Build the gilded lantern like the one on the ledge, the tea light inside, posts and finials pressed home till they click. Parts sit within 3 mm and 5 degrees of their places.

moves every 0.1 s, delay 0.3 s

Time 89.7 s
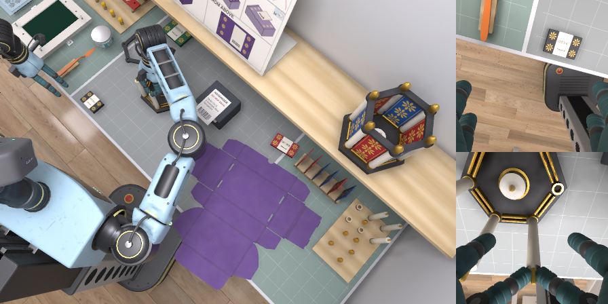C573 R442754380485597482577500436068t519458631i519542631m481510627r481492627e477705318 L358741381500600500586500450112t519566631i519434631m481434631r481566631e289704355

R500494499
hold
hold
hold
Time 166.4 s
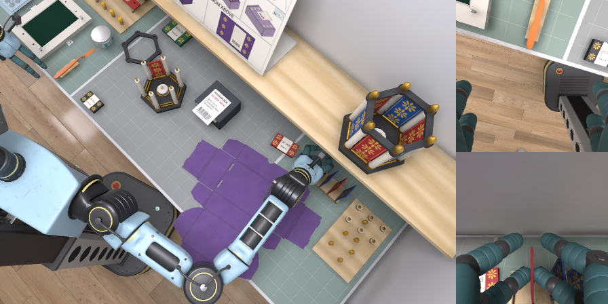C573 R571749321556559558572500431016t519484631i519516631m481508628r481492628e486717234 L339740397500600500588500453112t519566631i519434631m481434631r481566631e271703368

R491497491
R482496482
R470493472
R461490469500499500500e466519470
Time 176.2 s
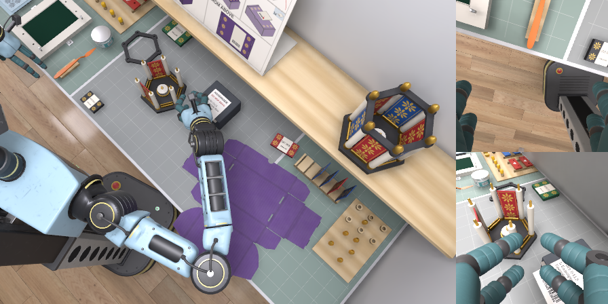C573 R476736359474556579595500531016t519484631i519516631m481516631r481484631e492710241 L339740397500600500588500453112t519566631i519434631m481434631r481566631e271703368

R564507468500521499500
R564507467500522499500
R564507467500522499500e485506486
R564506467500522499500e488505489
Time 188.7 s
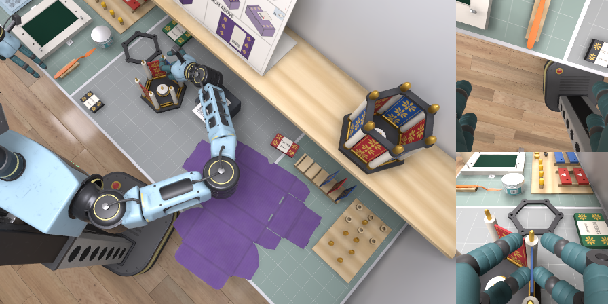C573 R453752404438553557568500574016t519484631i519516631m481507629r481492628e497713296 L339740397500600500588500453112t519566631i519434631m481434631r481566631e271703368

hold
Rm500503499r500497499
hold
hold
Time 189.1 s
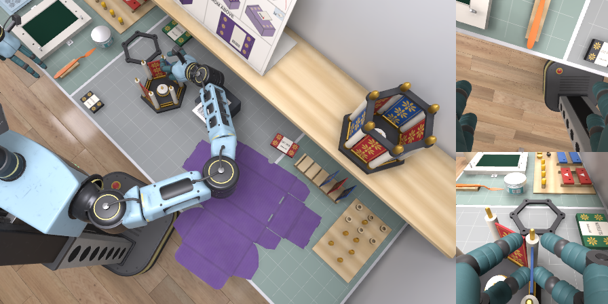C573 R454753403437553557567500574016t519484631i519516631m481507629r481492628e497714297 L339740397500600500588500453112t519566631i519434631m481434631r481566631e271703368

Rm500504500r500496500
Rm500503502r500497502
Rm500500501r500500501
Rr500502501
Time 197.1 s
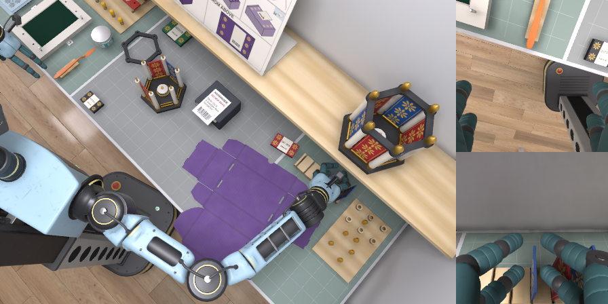C573 R584755308557559558571500430016t519484631i519516631m481516631r481484631e489710236 L339740397500600500588500453112t519566631i519434631m481434631r481566631e271703368

hold
Rm500497501r500503501
Rm500492498r500508498
hold
Rm500492497r500508497
Rm500493497r500507497
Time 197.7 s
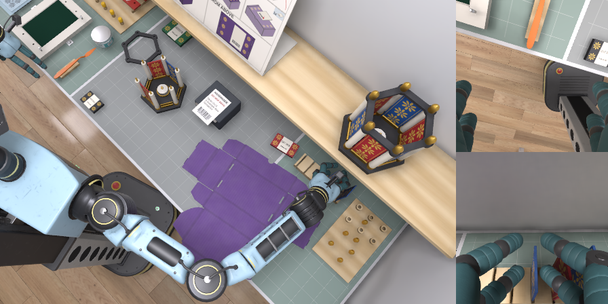C573 R583754309557559558571500430016t519484631i519516631m481515631r481484631e488710236 L339740397500600500588500453112t519566631i519434631m481434631r481566631e271703368

Rm500493497r500507497
Rm500493497r500507497
hold
hold
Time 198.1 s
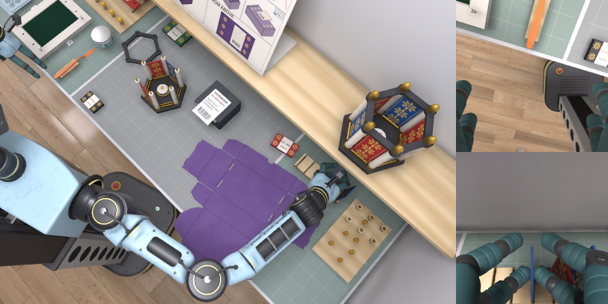C573 R583754309557559558571500430016t519484631i519516631m481508629r481492629e488710236 L339740397500600500588500453112t519566631i519434631m481434631r481566631e271703368

R499495500
R499490500
R499485499
R499483499
R499485499
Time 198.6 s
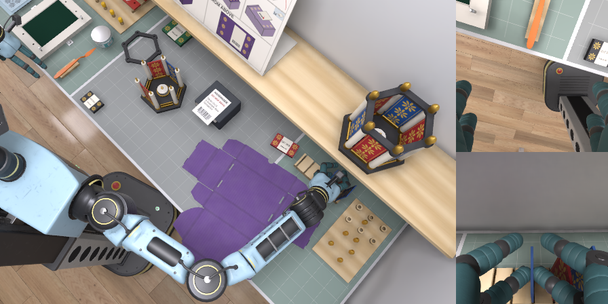C573 R583754309557559558571500430016t519484631i519516631m481508629r481492629e488710236 L339740397500600500588500453112t519566631i519434631m481434631r481566631e271703368

hold
hold
hold
hold
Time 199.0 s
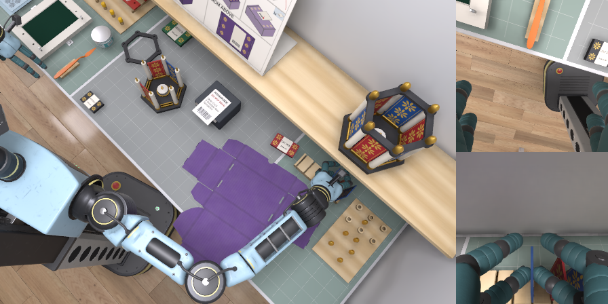C573 R583749308557559558571500430016t519484631i519516631m481508629r481492629e488710235 L339740397500600500588500453112t519566631i519434631m481434631r481566631e271703368

R491498491
R481496483
R470493473e473506469
R460489471
R451484485500502500500
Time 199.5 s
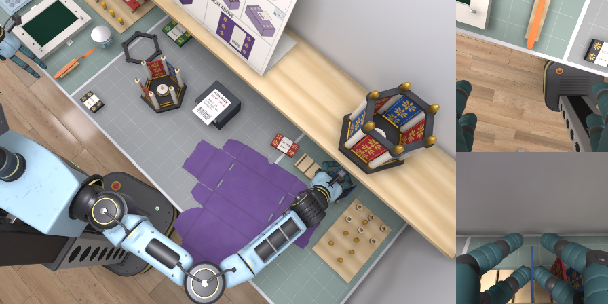C573 R582749307557559558571500430016t519484631i519516631m481508629r481492629e488710235 L339740397500600500588500453112t519566631i519434631m481434631r481566631e270703368

R445479503500505500500
R443476522500506500500e479492483
R444474534500507500500e489495491
R446475541501507500500e500498501
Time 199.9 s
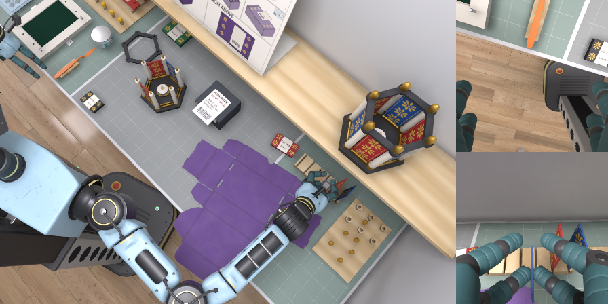C573 R567744301558559556569500428016t519484631i519516631m481508629r481492629e476710222 L339740397500600500588500453112t519566631i519434631m481434631r481566631e271703368

R448475545501507500500e509499507
R449476546501507500500e517499514
R450476547500506500500e524499521 Le501504501
R450477547500506500500e530498528
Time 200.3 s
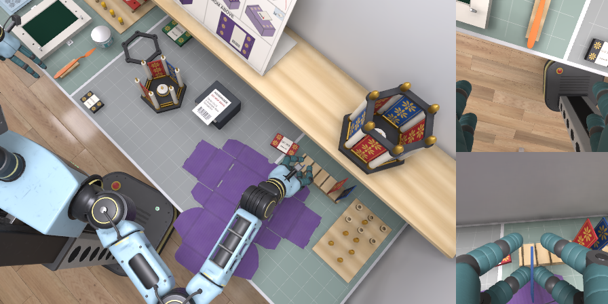C573 R552737311562559552564500423016t519484631i519516631m481508629r481492629e473709220 L339740397500600500588500453112t519566631i519434631m481434631r481566631e270703368

R451477547500506500500e535497537
R450478547500506500500
R450478546501506500500
R448479545501506500500
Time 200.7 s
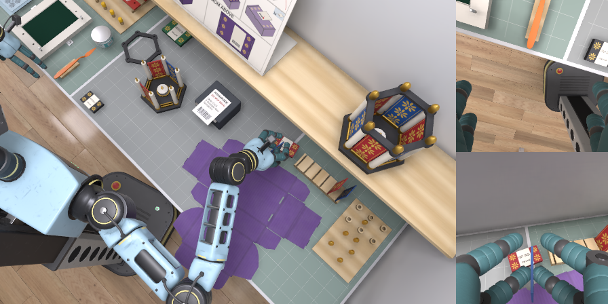C573 R533729328566559546558500418016t519484631i519516631m481508629r481492629e483708228 L339740397500600500588500453112t519566631i519434631m481434631r481566631e271703368

R446480543500507500500
R443482540500507500500
R441483537500507500500
R439485533500506500500e512485581
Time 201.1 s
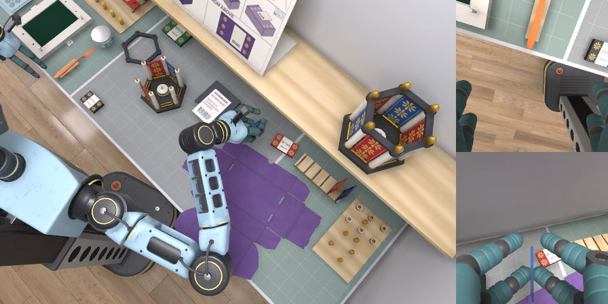C573 R517722343569559542551500414016t519484631i519516631m481508629r481492629e495706247 L339740397500600500588500453112t519566631i519434631m481434631r481566631e271704368

R437486531500506500500
R435487529500506500500e493469581
R434488529500506500500e482451574
R435489527500506499500e469437567
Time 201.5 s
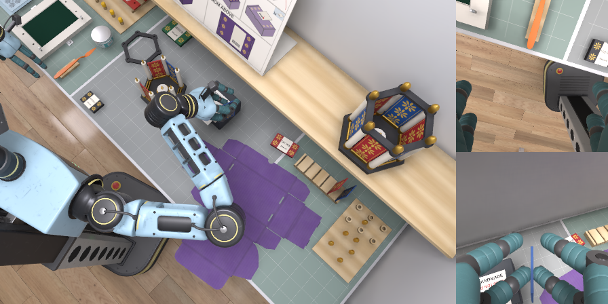C573 R497717355572559536545500411016t519484631i519516631m481508629r481492629e500702274 L339740397500600500588500453112t519566631i519434631m481434631r481566631e271704368

R436490526500507499500e459436561
R436492525500507499500e451443557
R435494525500507500500e444453555
R437500524500507501500e439459549
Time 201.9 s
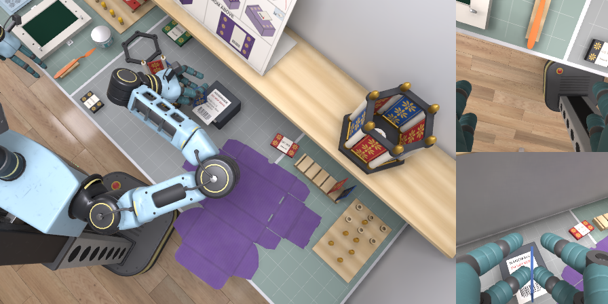C573 R476714365575559531538500408016t519484631i519516631m481508629r481492629e493685298 L339741397500600500588500453112t519566631i519434631m481434631r481566631e271704368

R441505522500507501500e438465540
R455511517501505501500e447474528
R470514511501503501500e461483517
R485512504e478491508
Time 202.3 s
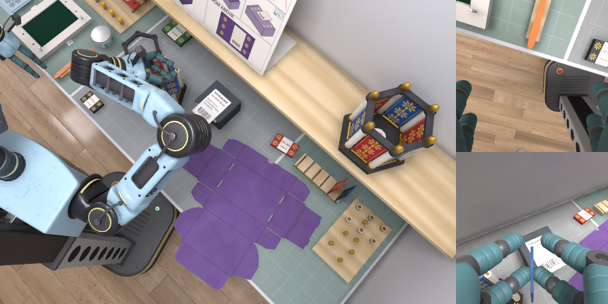C573 R455713373578559524530499405016t519484631i519516631m481508629r481492629e473670314 L339741397500600500588500453112t519566631i519434631m481434631r481566631e271704368

hold
hold
R500500499
hold
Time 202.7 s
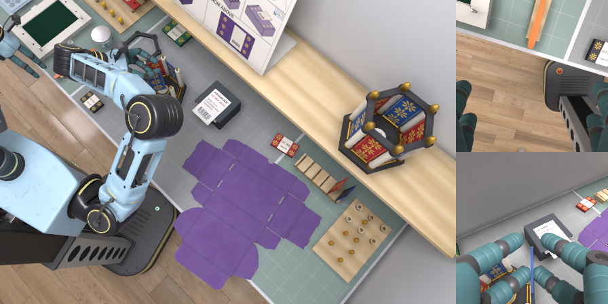C573 R448717376578559522527500404016t519484631i519516631m481508629r481492629e464666318 L339741397500600500588500453112t519566631i519434631m481434631r481566631e271703368

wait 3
R502500498
hold
hold
R501500498
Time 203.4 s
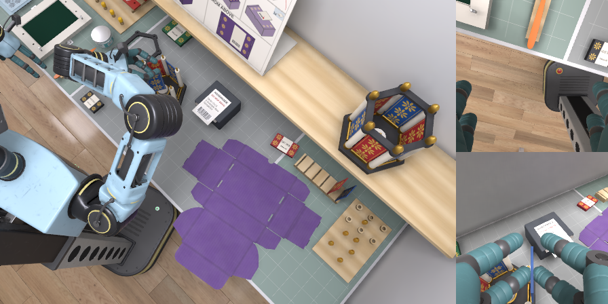C573 R448717376578559522527500404016t519484631i519516631m481508629r481492629e463665319 L339741397500600500588500453112t519566631i519434631m481434631r481566631e271703368

hold
hold
R501511498501500499500e496498502
R502524498e491497504
R502540500e483496508
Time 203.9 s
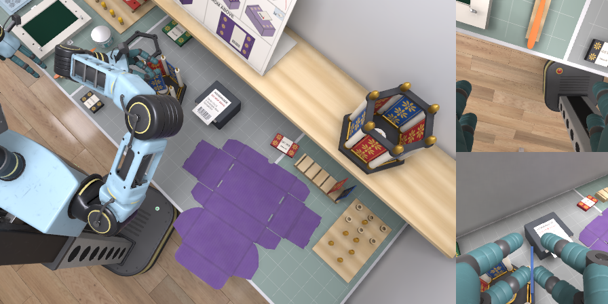C573 R448717376578559522527500404016t519484631i519516631m481508629r481492629e464665318 L339741397500600500588500453112t519566631i519434631m481434631r481566631e271703368

R501551502e482504515
R499557504
R498559505
R499551504
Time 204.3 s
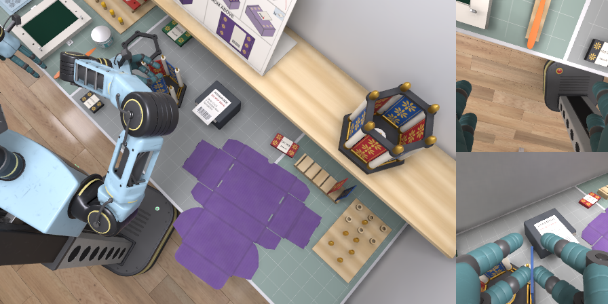C573 R448726376578558523527501404016t519484631i519516631m481508629r481492629e461664319 L339741397500600500588500453112t519566631i519434631m481434631r481566631e271704368

R500541502
R500528500
R500518498
R500512498
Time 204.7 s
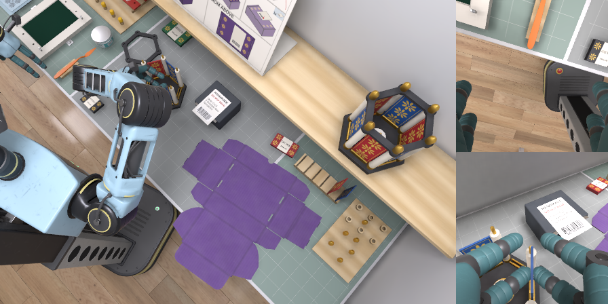C573 R448746378579558522527500404016t519484631i519516631m481508629r481492629e456672328 L339741397500600500588500453112t519566631i519434631m481434631r481566631e271704368

R500509498500499500500
R500507499500496500500
R500506499500494500500e506505500
R501504498501494500500
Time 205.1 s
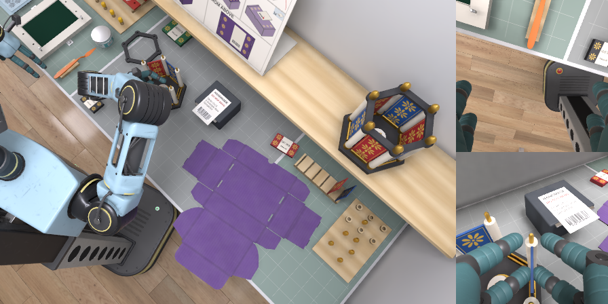C573 R448751378578558523528501404016t519484631i519516631m481508629r481492629e456675330 L339741397500600500588500453112t519566631i519434631m481434631r481566631e271704368

R501503498
hold
hold
hold
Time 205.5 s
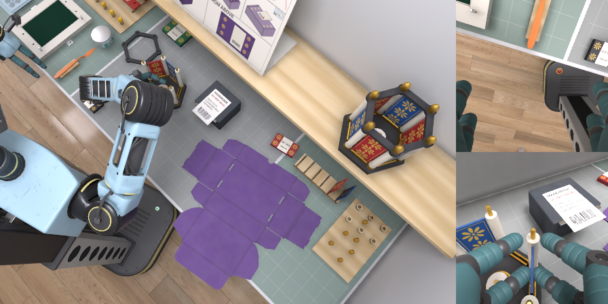C573 R448753378577558527533501406016t519484631i519516631m481507629r481492629e457676330 L339741397500600500588500453112t519566631i519434631m481434631r481566631e271704368

Rm500503499r500497499
hold
hold
Rm500504500r500496500
Rm500503502r500497502
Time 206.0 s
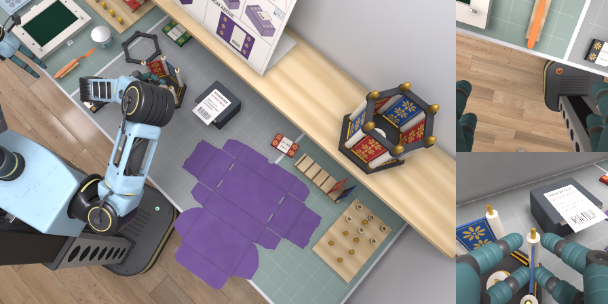C573 R448753378577558528534501406016t519484631i519516631m481509628r481491628e457676330 L339741397500600500588500453112t519566631i519434631m481434631r481566631e271703368

Rm500500501r500499501
Rr500501501
Rm500499501r500501501
hold
hold
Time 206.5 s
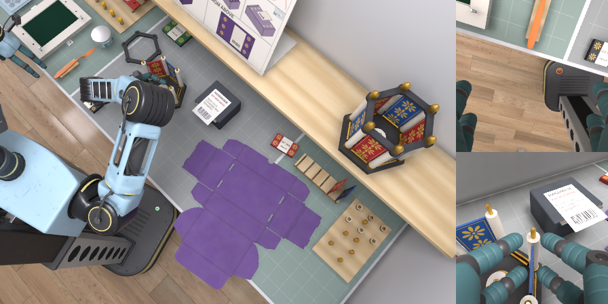C573 R448753378577558528534501406016t519484631i519516631m481512629r481488629e457676330 L339741397500600500588500453112t519566631i519434631m481434631r481566631e271704368

Rm500501501r500499501
Rm500501501
hold
hold
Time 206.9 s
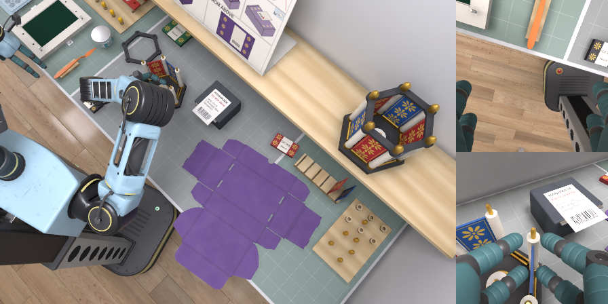C573 R448753378577558528534501406016t519484631i519516631m481512631r481487631e457676330 L339741397500600500588500453112t519566631i519434631m481434631r481566631e271704368

R500497498m500504500r500497500
R500494498
R498485498r500497500
R497476497
R502468494
R511465491500499500500
R530470485500496500500
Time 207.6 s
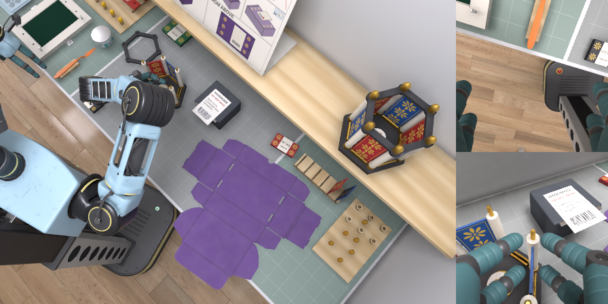C573 R448751378577558528534501406016t519484631i519516631m481516631r481485631e458675329 L339741397500600500588500453112t519566631i519434631m481434631r481566631e271704368

R549477480500495500500
R563487477499494500500
R568493475499494500500
R569498475500494500500
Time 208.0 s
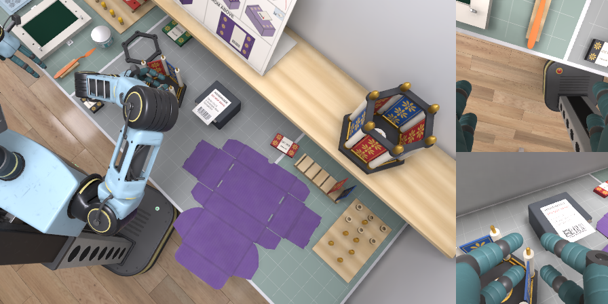C573 R452740375576558530536501407016t519484631i519516631m481516631r481484631e466668319 L339741397500600500588500453112t519566631i519434631m481434631r481566631e271704368

R568501475500494500500e554524434
R568503474500494500500e556543428
R569504473500494499500e552559422
R569505471500494499500e540568417
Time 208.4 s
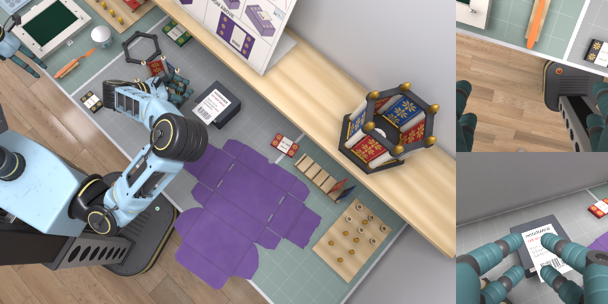C573 R472738369574558534542501409016t519484631i519516631m481516631r481484631e479667304 L339740397500600500588500453112t519566631i519434631m481434631r481566631e271704368

R568505469500495499500e525571416
R566505466500495499500e510573415
R565504463500495499500e496567419
R565504460500495499500e483560425
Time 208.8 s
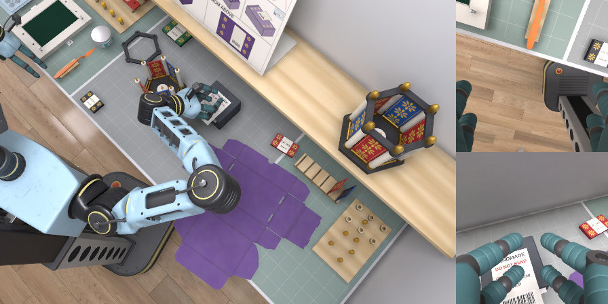C573 R494739361570559540549501413016t519484631i519516631m481516631r481484631e496683279 L339740397500600500588500453112t519566631i519434631m481434631r481566631e271704368

R564504458500495499500e476549434
R563504457500495499500
R562504456500495498500
R561504456500495498500
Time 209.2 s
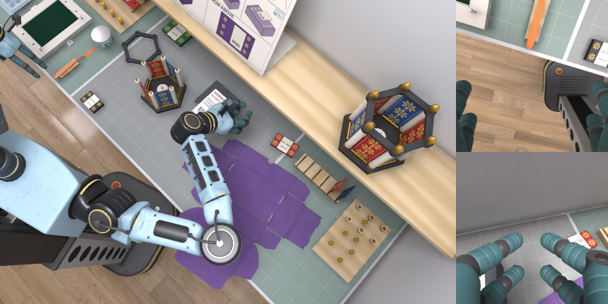C573 R518741349567559545555501416016t519484631i519516631m481516631r481484631e495709247 L339740397500600500588500453112t519566631i519434631m481434631r481566631e271703368

R560504456500494499500e475520471
R560503456500494499500e480516479
R559503456500494499500e485511485
R559503456500494499500e491505491
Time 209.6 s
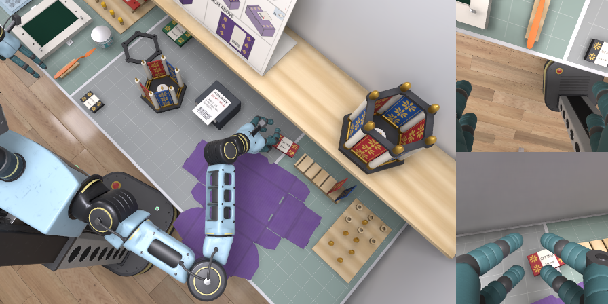C573 R536742337565559548559500420016t519484631i519516631m481516631r481484631e488717236 L339740397500600500588500453112t519566631i519434631m481434631r481566631e271703368

R559503456500495499500e496501496
R559503455500495499500e501499501
R559504456500495499500e506497506
R557504457500495499500e511495511
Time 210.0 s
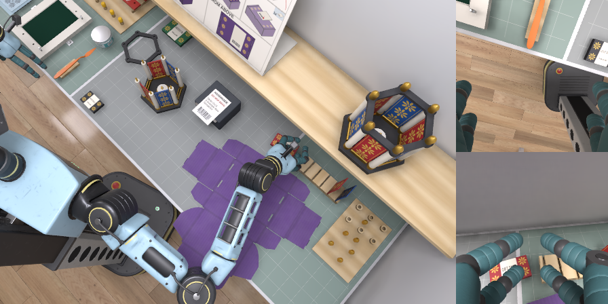C573 R558744321561559553566500425016t519484631i519516631m481516631r481484631e482721229 L339740397500600500588500453112t519566631i519434631m481434631r481566631e271703368

R554503460500495499500e514493515
R544502467500496499500e514493516
R532502476
R518501486
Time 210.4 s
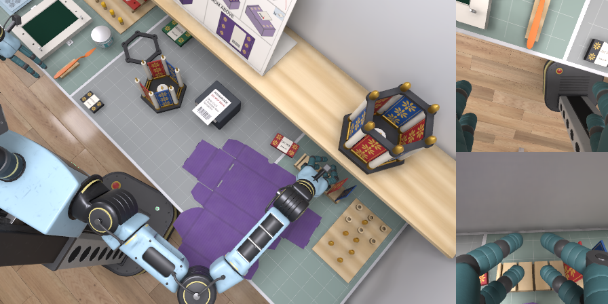C573 R577745307557559557570500429016t519484631i519516631m481516631r481484631e485720232 L339740397500600500588500453112t519566631i519434631m481434631r481566631e271703368

R508499493
hold
hold
R499499500
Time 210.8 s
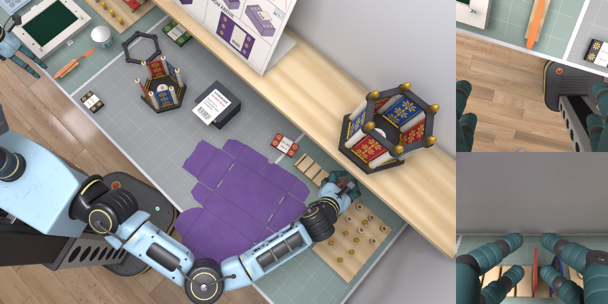C573 R588746300556559559572500431016t519484631i519516631m481516631r481484631e488718236 L339740397500600500588500453112t519566631i519434631m481434631r481566631e271703368

hold
hold
hold
R497499501
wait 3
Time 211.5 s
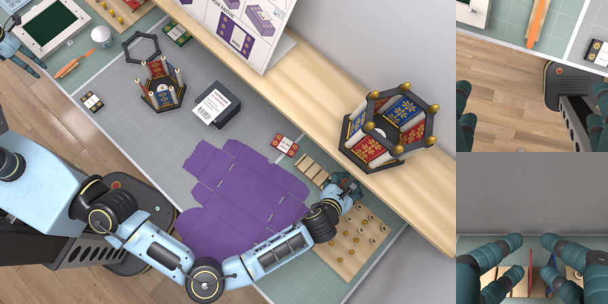C573 R588746299556559558572500431016t519484631i519516631m481516631r481484631e488718236 L339740397500600500588500453112t519566631i519434631m481434631r481566631e271703368

hold
R501507503
R503514506
R504517507
R503517505
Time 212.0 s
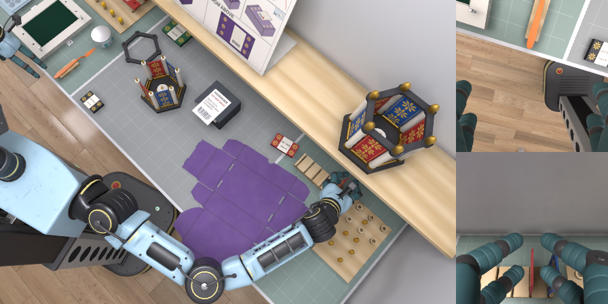C573 R588746300556559558572500431016t519484631i519516631m481516631r481484631e487718236 L339740397500600500588500453112t519566631i519434631m481434631r481566631e271703368

R501513503
R500510501
R499506501
R498504501
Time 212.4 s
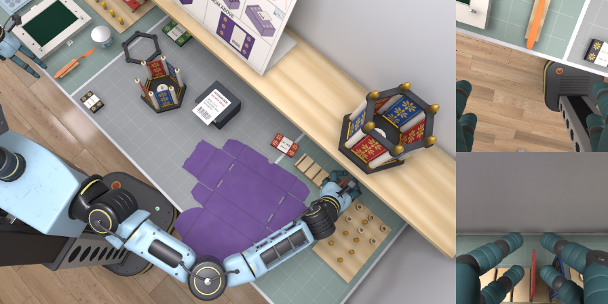C573 R589751302556559558572500431016t519484631i519516631m481516631r481484631e489717237 L339740397500600500588500453112t519566631i519434631m481434631r481566631e271703368

R497502501
hold
hold
hold
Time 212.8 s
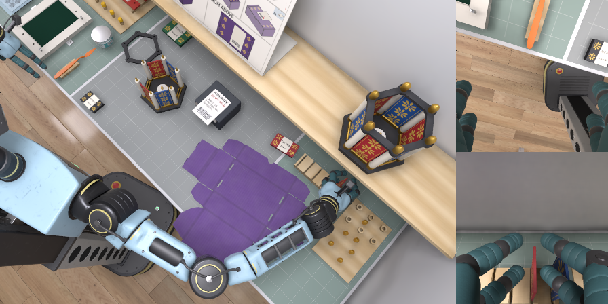C573 R589755303556559558572500431016t519484631i519516631m481516631r481484631e489717238 L339740397500600500588500453112t519566631i519434631m481434631r481566631e271703368

hold
hold
hold
R499498499
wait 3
Rm500497501r500503501
Rm500492498r500508498
hold
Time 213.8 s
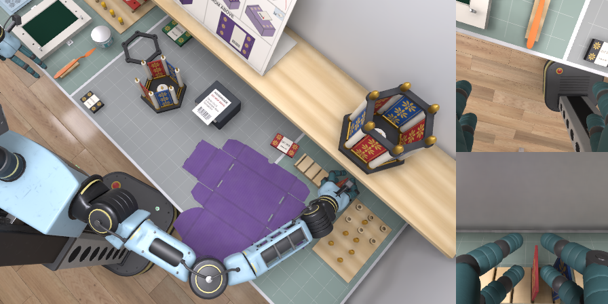C573 R589755303556559558572500431016t519484631i519516631m481516631r481484631e489717238 L339740397500600500588500453112t519566631i519434631m481434631r481566631e271703368

Rm500492497r500508497
Rm500493497r500507497
Rm500493497r500507497
Rm500493497r500507497
hold
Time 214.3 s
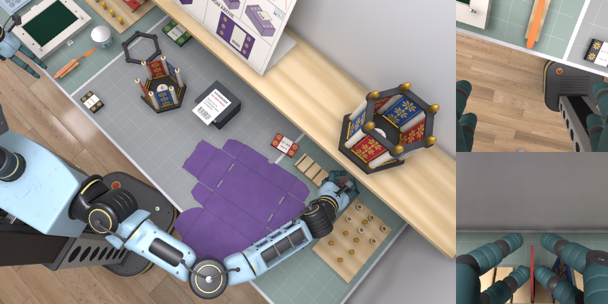C573 R589755303556559558572500431016t519484631i519516631m481509629r481492629e489717238 L339740397500600500588500453112t519566631i519434631m481434631r481566631e271703368

hold
R499495499
R499490499
R499484499
R499482500
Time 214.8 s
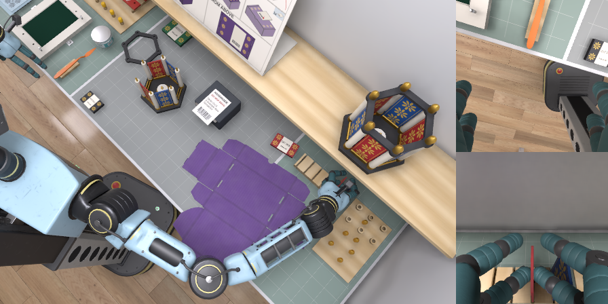C573 R589755303556559558572500431016t519484631i519516631m481508629r481492629e489717238 L339740397500600500588500453112t519566631i519434631m481434631r481566631e271703368

R499485500
hold
hold
hold
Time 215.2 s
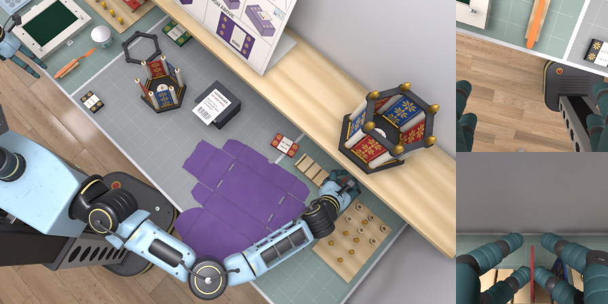C573 R589750302556559558572500431016t519484631i519516631m481508629r481492629e489716238 L339740397500600500588500453112t519566631i519434631m481434631r481566631e271703368

hold
R491497491
R481496482e483516481
R469493473e474522472
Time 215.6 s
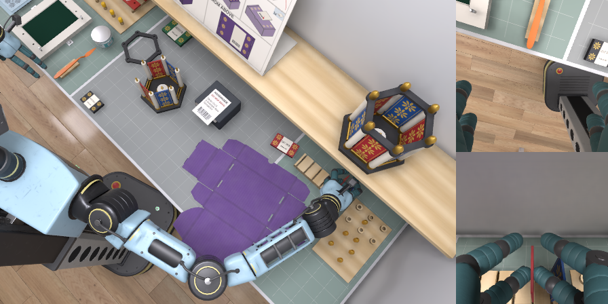C573 R589749303556559558572500431016t519484631i519516631m481508629r481492629e489716238 L339740397500600500588500453112t519566631i519434631m481434631r481566631e271703368

R460489471e467523468
R451484484500498500500e466518470
R444480503500495500500e470512475
R441479523500493500500e477507482
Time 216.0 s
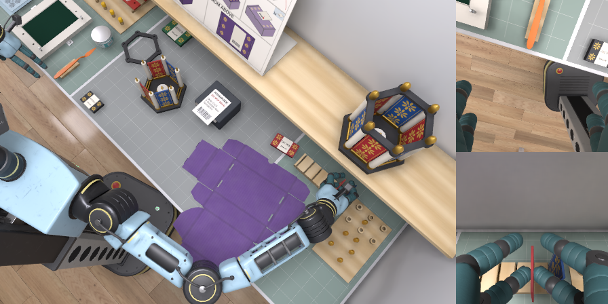C573 R585748298556559558572500431016t519484631i519516631m481508629r481492629e485720233 L339740397500600500588500453112t519566631i519434631m481434631r481566631e271703368

R442480535500492501500e485505489
R444482542500492501500
R445483545500492501500
R446484547501492501500e501497500
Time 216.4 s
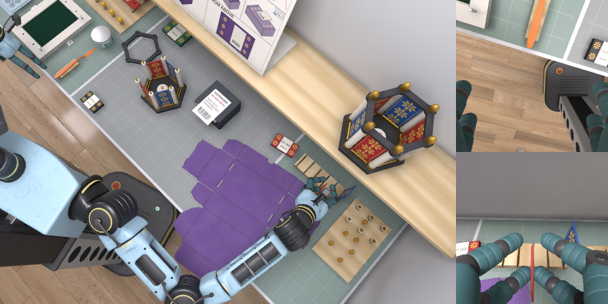C573 R568743297554558560574499433016t519484631i519516631m481508629r481492629e475725224 L339740397500600500588500453112t519566631i519434631m481434631r481566631e271703368

R446485549501492500500e506496504
R447485549501492500500e510495507
R447484549500492500500e514492509
R448484549500492501500e518490512
